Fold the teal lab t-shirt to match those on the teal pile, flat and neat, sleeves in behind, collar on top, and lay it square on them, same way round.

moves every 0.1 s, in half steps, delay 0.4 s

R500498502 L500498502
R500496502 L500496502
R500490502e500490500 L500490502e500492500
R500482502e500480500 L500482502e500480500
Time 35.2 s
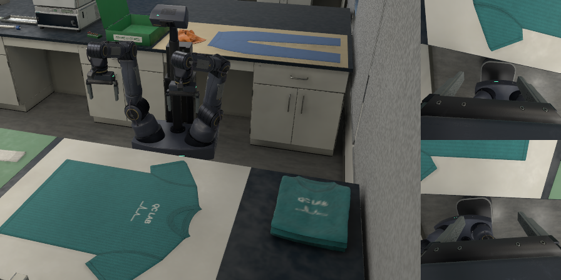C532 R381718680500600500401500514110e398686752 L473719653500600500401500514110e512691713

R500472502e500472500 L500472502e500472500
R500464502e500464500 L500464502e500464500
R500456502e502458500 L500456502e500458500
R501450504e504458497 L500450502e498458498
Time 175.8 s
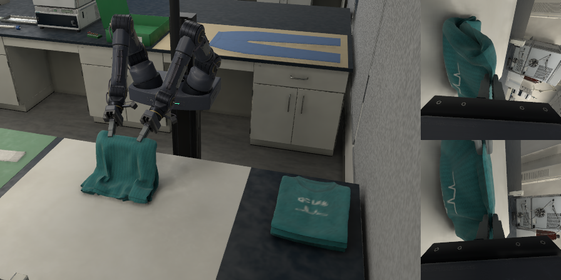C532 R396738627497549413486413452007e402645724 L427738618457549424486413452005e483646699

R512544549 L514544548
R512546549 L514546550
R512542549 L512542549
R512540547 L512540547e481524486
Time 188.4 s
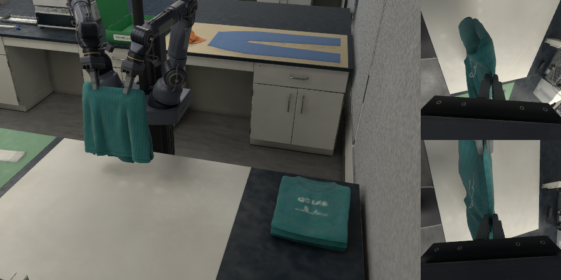C532 R387685633510591459474462411007e353620730 L418685624469591471474462411005e476621708

R509498514 L511498514 B506496500
R509498513 L511498512 B505497500
R508498511 L506498511 B505497500
R506498507 L506500509 B504498500
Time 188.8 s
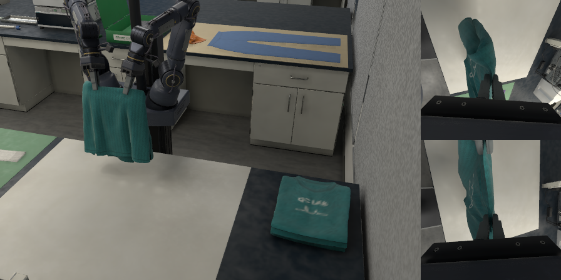C532 R387685634510591459474462411007e351620729 L418684624469591471474462411005e478622707

R504500507 L506500507 B503498500
R504498507 L504498507
R503498505 B501499500
R501498504 L501498504500498498500
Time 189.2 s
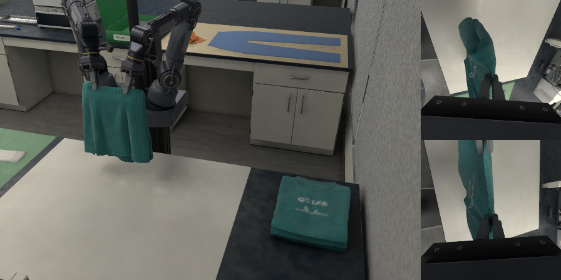C532 R387685634510590459474462411007e349620728 L418684624469591471474462411005e479623707

hold
hold
hold
hold
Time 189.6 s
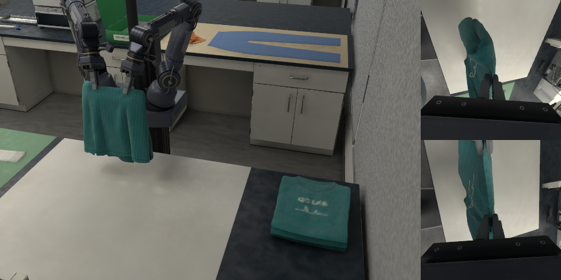C532 R387684634510590459474462411007e348619728 L418685625469591471474463411005e479623706

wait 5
R493498507500504500500 L492498502500504500500
R488498511500510500500 L484498499500510500500
R484498513500512500500 L479498498500512500500
R484498513500514500500 L477498499500514500500
R483498516500514500500 L475498499500514500500
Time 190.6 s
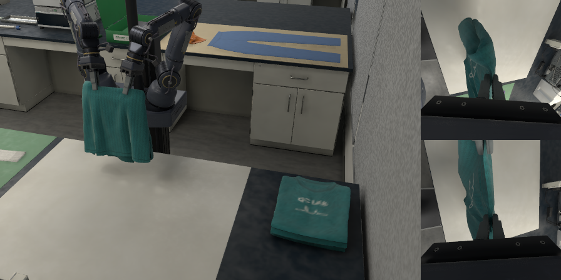C532 R387685634510591459474462411007e348619729 L418685625470591470474462411005e479623706

R483498516500516500500 L473500497500516500500
R479498517500518500500 L471498498500518500500
R479498519502518500500 L471498498500520500500
R477498519502520500500 L467498497500520500500
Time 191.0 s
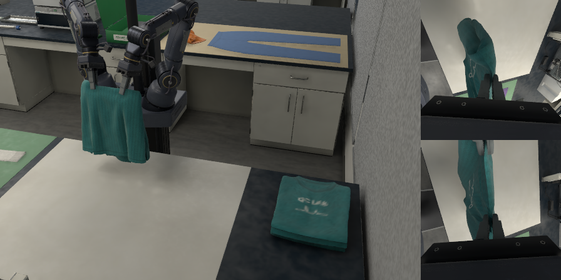C532 R384685636506590458466462414007e347619731 L413685624467591473466462414005e474621705

R475498519500524500500 L460498496500522500500
R474500522500526500500 L459498498500526500500
R472500524500526500500 L457498499500528500500
R472498522500528500500 L453498497500528500500
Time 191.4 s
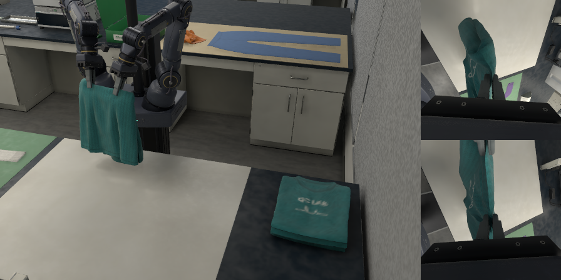C532 R380684639501591458455463419006e345619734 L407685623464591478455463419005e467620702

R470498523500530502500 L449500498500530500500
R470498523500532502500 L447498499500532500500
R470498523500534500500 L445498501500534500500
R468498523500536500500 L442498504498536500500
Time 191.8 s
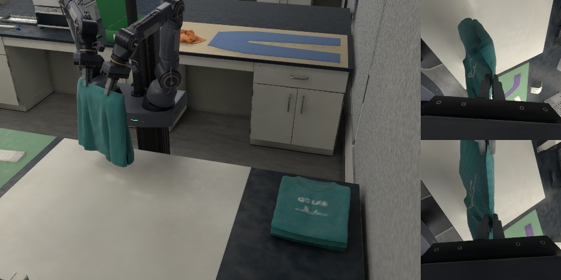C532 R374685643493591458440463429006e343619737 L398685622461591486441463429005e458620697

R470500523500536500500 L442498504498536500500
R472500522500534500500 L442498506500534500500
R471500520500534500500 L442500506500534500500
R473502518500534502500 L442502506498534502500
